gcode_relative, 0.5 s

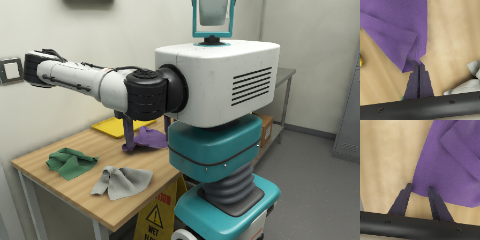R 381 -122 14, 0 0 -100, 100 2 0, 43. L 410 78 55, 0 0 -100, -100 5 0, 2. Base. Camera -396 549 536, 68 -63 -38, -68 -73 -1

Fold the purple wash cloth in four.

T1 G91 G1 X3.9 Y-2.8 Z7.7 A0.0 B0.0 C-6.1 S42.5
T2 G91 G1 X0.0 Y0.0 Z0.0 A0.0 B0.0 C0.0 S1.2
